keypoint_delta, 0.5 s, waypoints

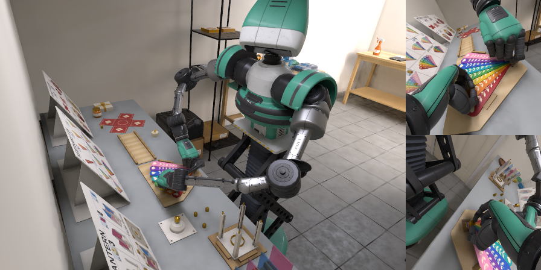R -10 721 975, 0 100 0, 59 0 -80, 3, tips 17 33 106, 18 58 108, 7 45 63, -10 43 56, -22 41 51. L -76 735 861, 12 94 33, 66 17 -73, 0, tips 18 -38 106, 19 -56 108, 6 -43 74, -10 -40 66, -21 -39 60. Base. Camera 747, 3 49 87, 100 -6 0

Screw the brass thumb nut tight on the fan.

R499502505525500497484500500t502512495i503487492m500499501r500500500l500500500 L501504500502501495497499502t499504503i500500500m501500499r500501499l500500499 B500500499
